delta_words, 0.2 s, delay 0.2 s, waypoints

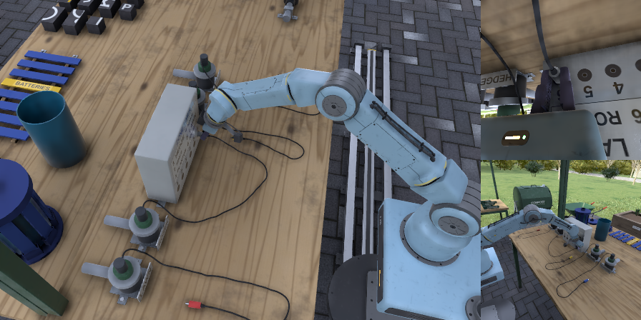R -92 966 790, -38 92 7, -21 -1 -98, 14. Camera 1018, 2 81 58, 100 -2 0

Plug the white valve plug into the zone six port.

R left 6 away 2 tipleft 1 close 14
